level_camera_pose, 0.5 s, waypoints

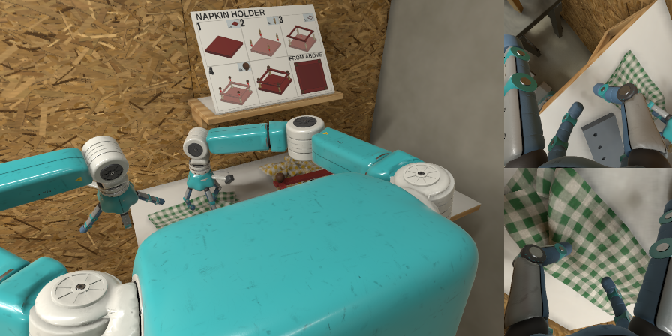R -174 560 800, -6 99 11, -84 1 -54, 56, tips 0 -35 123, 96 0 109, 0 34 123, -96 0 108. L -328 458 606, -18 91 37, -47 -41 78, 23, tips 0 18 123, 90 0 114, 0 -18 123, -92 0 112. Base. Camera 603, -2 49 87, 100 4 0
R456640450494599511416501446056t500500500i500500500m500500500r500500500 L418615402482591537453459578023t500500500i500500500m500500500r500500500 B500500500

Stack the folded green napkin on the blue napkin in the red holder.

R456648451500600500416500445056 Li504500497r496500496
